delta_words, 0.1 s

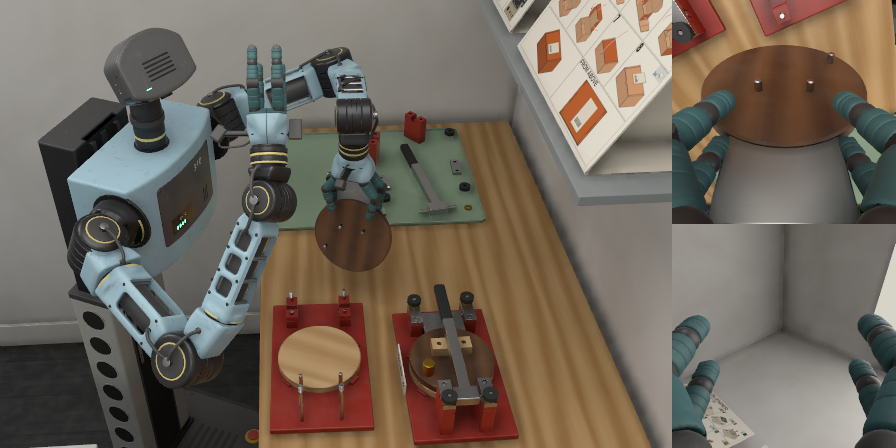R -112 603 1162, -2 -76 66, 2 -66 -76, 99, tips 19 -58 131, 19 58 131, -19 58 131, -19 -58 131. L 32 1016 1333, 1 100 5, -94 -1 35, 65, tips 19 41 131, 19 -41 131, -19 -48 131, -19 48 131. Base. Camera 1282, 0 63 78, 100 0 0

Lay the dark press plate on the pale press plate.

R left 1 tipaway 0 open 1t500500500m500499500 L left 13 down 1 near 59 tipnear 1 ccw 5 open 1t500500500i500500500m500547490r500452490 B500500500
